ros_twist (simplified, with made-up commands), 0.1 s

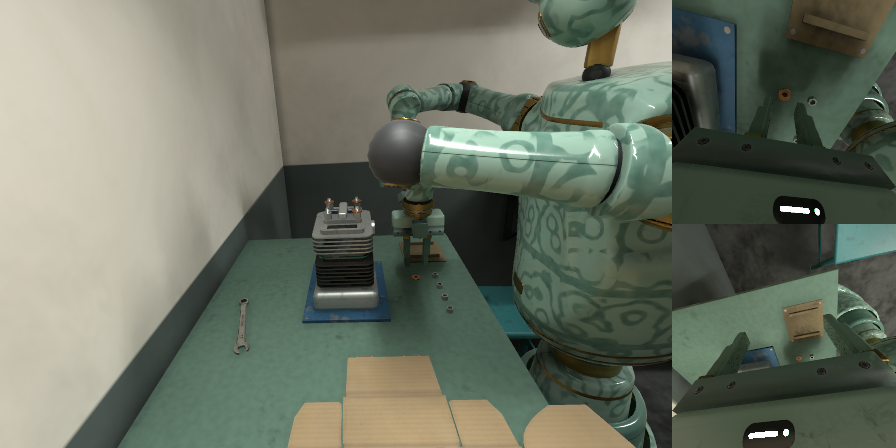R 398 -296 181, 0 0 -100, -99 -16 0, 104. L 359 -80 50, 0 0 -100, -99 -15 0, 31. Base. Camera 380 678 458, 20 -90 -38, -98 -19 -6

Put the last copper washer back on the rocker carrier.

right_twist: {linear: {x: 0.000, y: 0.000, z: 0.000}, angular: {x: 0.00, y: 0.00, z: 0.00}}
right_gripper: {position: 0.104}
left_twist: {linear: {x: -0.003, y: -0.005, z: -0.014}, angular: {x: 0.00, y: 0.00, z: 0.00}}
left_gripper: {position: 0.031}
cmd_vel: {linear: {x: 0.000, y: 0.000}, angular: {z: 0.00}}
